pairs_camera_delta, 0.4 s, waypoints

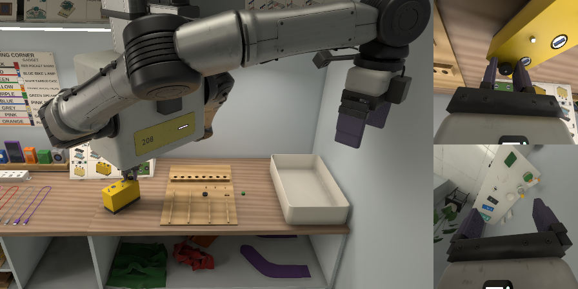R 241 -28 533, -2 88 47, 69 -33 64, 94. L -395 147 1467, -2 88 47, -100 0 -4, 32. Base. Camera 944, 2 -88 -47

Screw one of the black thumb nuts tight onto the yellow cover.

L: position x=+0 y=+1 z=+1 rotation rx=+0.0 ry=+0.1 rz=+0.0 grip=-32 | base forward=+0 left=+0 turn_left=+0.0
